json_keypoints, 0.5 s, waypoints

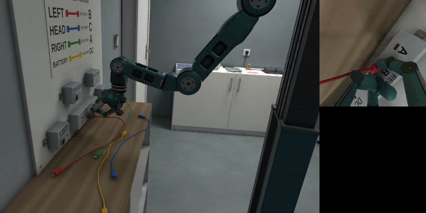R 624 99 61, 66 21 -72, 68 23 69, 25, tips 0 29 107, 14 8 148, -14 8 149. Base. Camera 128 901 455, 25 -91 -35, -96 -28 6
{"arm": {"points": [544.2, 74.4, 147.5, 608.4, 93.9, 45.5, 638.8, 104.1, 76.4], "thumb": [0.0, 29.4, 106.7], "index": [14.0, 8.1, 148.5], "middle": [-14.0, 8.1, 148.6]}, "base": [0.0, 0.0, 0.000]}

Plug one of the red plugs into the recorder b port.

{"arm": {"points": [560.1, 79.6, 145.0, 629.9, 101.0, 48.6, 650.2, 107.8, 69.5], "thumb": [0.0, 29.6, 106.9], "index": [0.1, -0.3, 141.3], "middle": [0.8, -0.8, 139.8]}, "base": [0.1, 0.0, 0.000]}
